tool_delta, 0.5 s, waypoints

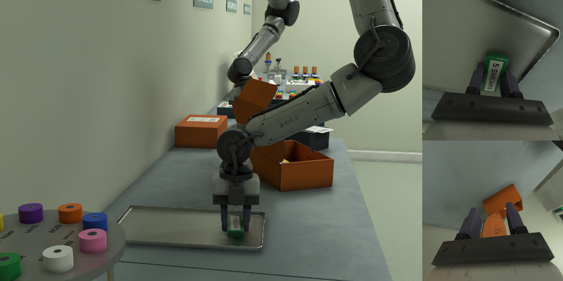R 138 300 1643, 23 81 -54, 97 -25 2, 50. L 51 413 989, 0 100 0, 100 0 -1, 33. Base. Camera 432, 0 23 97, 100 0 0

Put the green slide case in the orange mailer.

R500500500 L500500477500500500496 B500500500
